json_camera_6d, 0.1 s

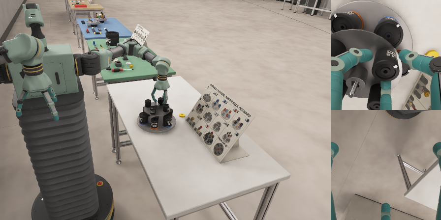R -461 -2 905, -5 85 52, 92 -16 36, 142, tips 0 -82 147, 71 41 147, -71 41 147. L -27 -60 1525, -6 86 51, 45 -43 78, 46, tips 0 31 146, 27 -16 147, -27 -15 147. Base. Camera 866, 5 -86 -52
{"right": {"position": [-0.461, -0.002, 0.905], "rotation": [-0.394, -0.495, 0.775, 0.918, -0.163, 0.362], "gripper": 0.142, "thumb": [0.000, -0.082, 0.147], "index": [0.071, 0.041, 0.147], "middle": [-0.071, 0.041, 0.147]}, "left": {"position": [-0.027, -0.060, 1.525], "rotation": [-0.890, -0.279, 0.361, 0.452, -0.434, 0.779], "gripper": 0.046, "thumb": [0.000, 0.031, 0.146], "index": [0.027, -0.016, 0.147], "middle": [-0.027, -0.015, 0.147]}, "base": [0.000, 0.000, 0.000]}

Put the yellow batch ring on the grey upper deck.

{"right": {"position": [-0.460, -0.002, 0.905], "rotation": [-0.393, -0.495, 0.775, 0.918, -0.163, 0.362], "gripper": 0.142, "thumb": [0.000, -0.082, 0.147], "index": [0.071, 0.041, 0.147], "middle": [-0.071, 0.041, 0.147]}, "left": {"position": [-0.026, -0.071, 1.518], "rotation": [-0.890, -0.279, 0.361, 0.452, -0.434, 0.779], "gripper": 0.052, "thumb": [0.000, 0.035, 0.146], "index": [0.030, -0.018, 0.147], "middle": [-0.030, -0.017, 0.147]}, "base": [0.000, 0.000, 0.000]}
